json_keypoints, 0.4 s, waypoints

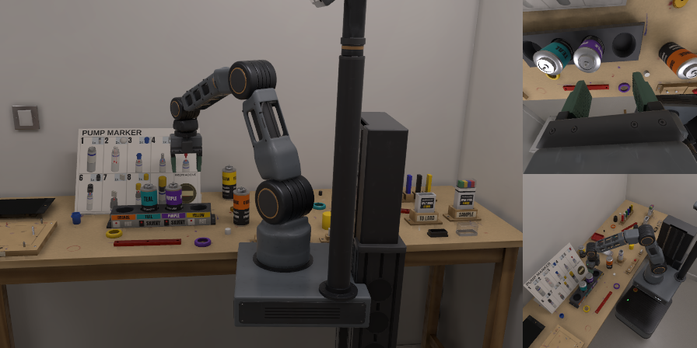R 353 -341 189, 1 0 -100, -98 -22 -1, 66. Base. Camera 130 1247 647, -1 -96 -29, -100 1 1
{"arm": {"points": [351.3, -341.6, 309.2, 394.6, -331.7, 189.7, 310.6, -350.6, 188.8]}, "base": [0.0, 0.0, 0.000]}

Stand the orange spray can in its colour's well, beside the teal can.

{"arm": {"points": [251.2, -340.6, 301.9, 293.9, -333.5, 182.0, 208.8, -346.9, 181.9]}, "base": [0.1, 0.0, 0.000]}
